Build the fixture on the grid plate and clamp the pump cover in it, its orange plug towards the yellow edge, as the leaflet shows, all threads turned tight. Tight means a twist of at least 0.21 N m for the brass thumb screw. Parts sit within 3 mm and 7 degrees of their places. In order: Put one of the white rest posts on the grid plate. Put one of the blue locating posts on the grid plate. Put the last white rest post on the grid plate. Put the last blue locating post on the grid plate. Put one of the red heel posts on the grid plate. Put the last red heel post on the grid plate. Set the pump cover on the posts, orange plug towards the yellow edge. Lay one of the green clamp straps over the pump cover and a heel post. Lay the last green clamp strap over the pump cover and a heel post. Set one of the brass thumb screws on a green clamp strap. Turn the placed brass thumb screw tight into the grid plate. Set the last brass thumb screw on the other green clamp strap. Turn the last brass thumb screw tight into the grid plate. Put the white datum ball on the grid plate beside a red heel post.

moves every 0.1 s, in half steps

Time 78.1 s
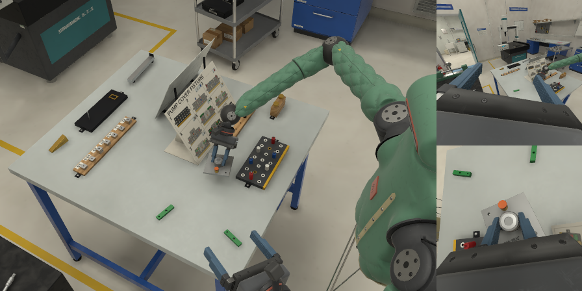C548 R486848543476577441408500538039e609754611 L495700364447507585582530549110e543811271

R560486514500460500500
R561486516500462500500
R561486519500462500500e502492501
R561486519500460500500
R560484521498460499500
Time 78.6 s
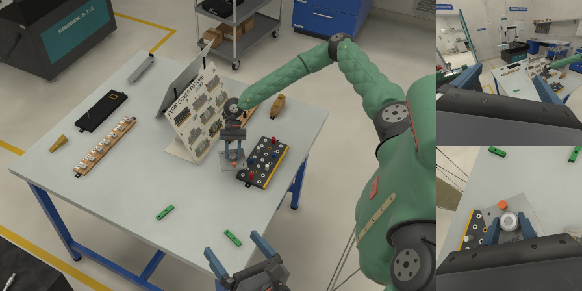C548 R502845548498577436400500502039e615751613 L495700364447507585582530549110e543811271

R559486522498462499500
R557486521500462500500
R560486521500460500500
R561486522500460500500
R560488524500462500500
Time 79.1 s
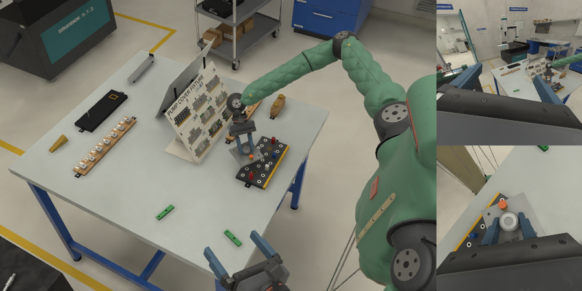C548 R517843554521577439406500467039e619749613 L495700364447507585582530549110e543811271

R557490524498462499500
R559492525498460499500
R559498525500460500500
R556508523500462500500
R551516522501462498500
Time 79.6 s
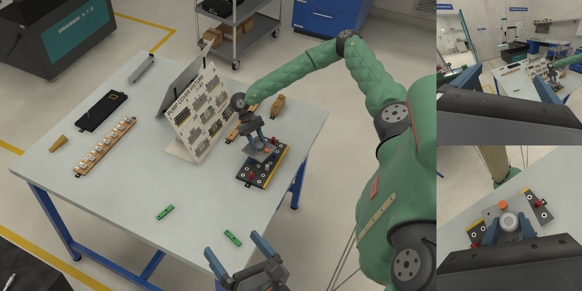C548 R532844561541576450423499436039e622748614 L495700364447507585582530549110e543811271

R538522516501466498500
R521524509500474500500
R509520502500486500500e470508497
R503514500e477508497
R500506500e484508498
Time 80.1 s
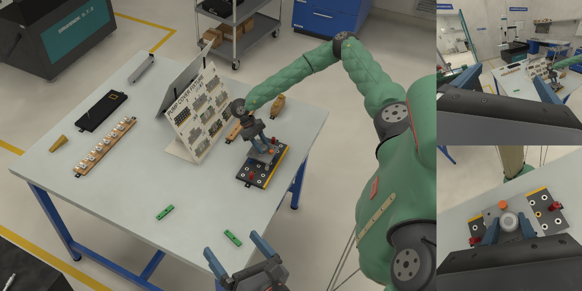C548 R536851563549576458434500425039e619750613 L494700364447507585582530549110e543811271

R503504500
R502500497
hold
R501494498
hold
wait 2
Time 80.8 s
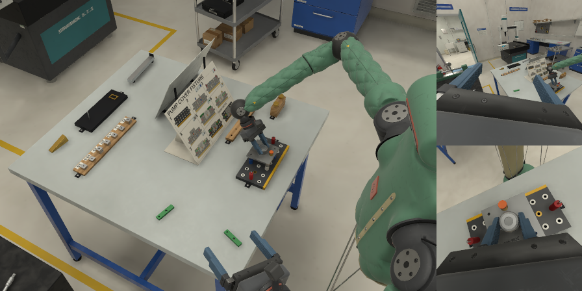C548 R536852563549576458434500425039e619750613 L495700364447507585582530549110e543811271

R501494496
hold
R501494496
hold
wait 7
R502500497502498501500
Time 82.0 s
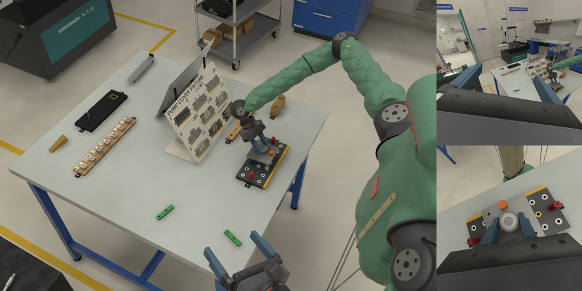C548 R536852563549576458434500425039e619750613 L495700364447507585582530549110e543811271

R502506497
R502510497502500501500
R501512498
R501514498
R500514497
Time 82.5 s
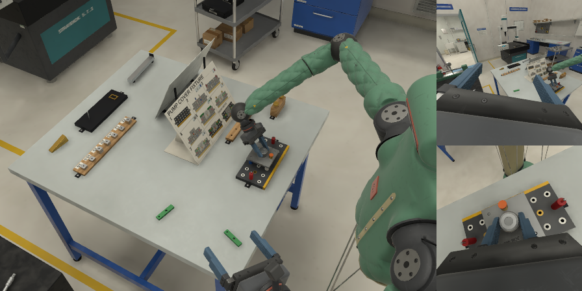C548 R536856563548577459435500424039e618752613 L495700364447507585582530549110e543811271

hold
R502498497
hold
hold
R502500497502500501514
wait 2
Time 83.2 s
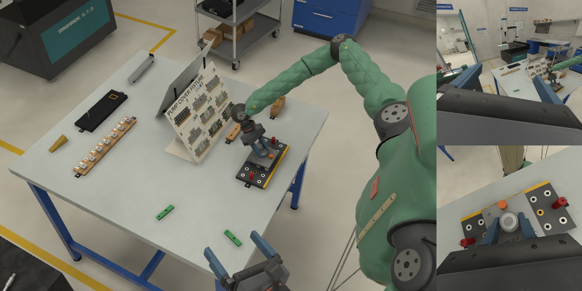C548 R536857563548577459435500424043e617752613 L495700364447507585582530549110e543811271

R502500497500500500500
hold
R501496498
hold
hold
hold
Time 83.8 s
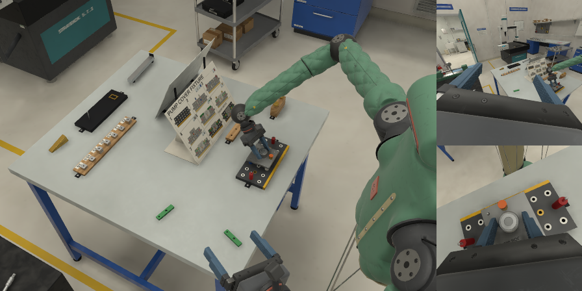C548 R536858563548577459435500424053e617752613 L495700364447507585582530549110e543811271

Re497516498
hold
Re502522497
Re504528495
hold
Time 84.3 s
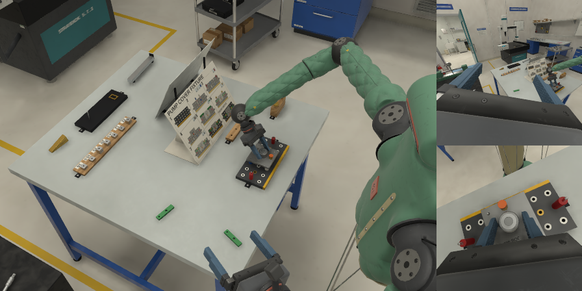C548 R536858563548577459435500424053e619756612 L495700364447507585582530549110e543811271

Re501526496
Re504530495
Re502530494
Re499526494
Re502528494
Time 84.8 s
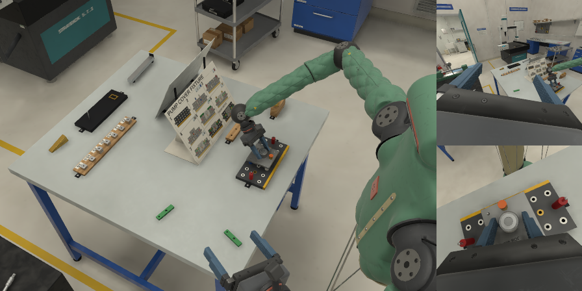C548 R536858563548577459435500424053e622761612 L495700364447507585582530549110e543811271

Re502530494
Re502528494
Re503530492
Re503530492
Re502534491
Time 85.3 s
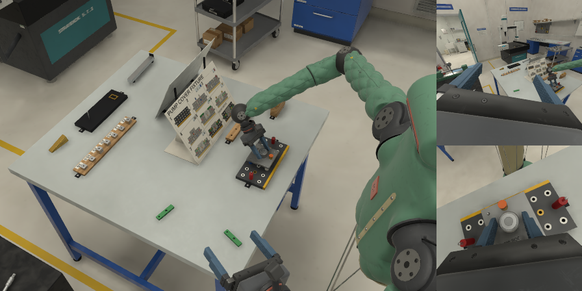C548 R536857563548577458435500424053e625767610 L495700364447507585582530549110e543811271

Re503538490
Re506538489
Re504540488
Re504542488
Re505542486
